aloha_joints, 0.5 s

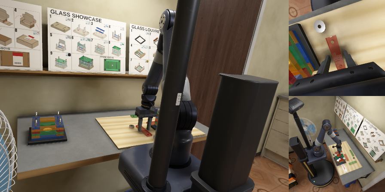R joints 14 32 118 0 29 -13, 365 -74 27, 1 0 -100, 1 100 0, 44. Torso joints 527. Base. Camera -428 488 463, 80 -54 -26, -52 -84 14
[0.240, 0.559, 2.057, 0.000, 0.514, -0.232, 0.40, 0.527, 0.000, 0.000, 0.000]

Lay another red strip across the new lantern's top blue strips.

[0.237, 0.575, 2.055, -0.001, 0.498, -0.229, 0.18, 0.527, 0.000, 0.000, 0.000]
